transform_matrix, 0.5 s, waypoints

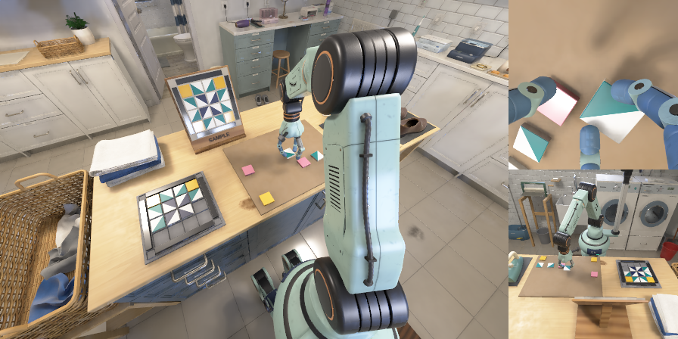R 406 -204 69, -26 -1 -97, 97 1 -26, 48, tips 0 -41 147, 25 11 150, -24 10 149. Base. Camera 41 175 601, 53 -29 -79, -48 -88 0
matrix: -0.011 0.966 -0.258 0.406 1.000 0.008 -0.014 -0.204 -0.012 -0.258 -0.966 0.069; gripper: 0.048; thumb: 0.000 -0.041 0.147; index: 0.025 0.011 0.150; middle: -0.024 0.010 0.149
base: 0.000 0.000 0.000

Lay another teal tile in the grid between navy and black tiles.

matrix: -0.002 0.965 -0.261 0.390 1.000 0.002 -0.001 -0.011 -0.001 -0.261 -0.965 0.070; gripper: 0.033; thumb: 0.000 -0.042 0.147; index: 0.012 0.008 0.146; middle: -0.010 0.009 0.145
